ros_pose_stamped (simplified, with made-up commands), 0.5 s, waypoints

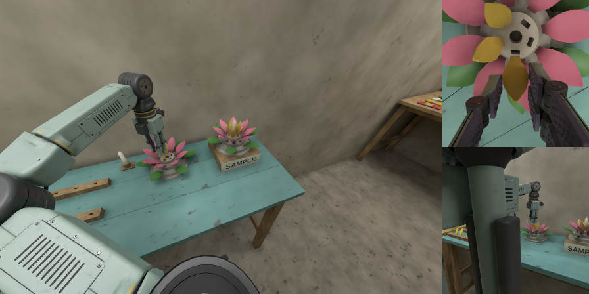R 726 120 957, -3 2 -100, -51 -86 0, 27. Base. Camera 238 -20 1349, 74 -18 -65, -24 -97 0
pose: {position: {x: 0.7262, y: 0.1201, z: 0.9570}, orientation: {x: -0.965, y: 0.263, z: 0.018, w: 0.007}}
gripper: {position: 0.0274}
base: {forward: 0.0000, left: 0.0000, turn_left: 0.000}

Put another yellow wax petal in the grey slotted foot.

pose: {position: {x: 0.7281, y: 0.1196, z: 0.9450}, orientation: {x: -0.965, y: 0.263, z: 0.018, w: 0.007}}
gripper: {position: 0.0266}
base: {forward: -0.0002, left: 0.0004, turn_left: 0.000}
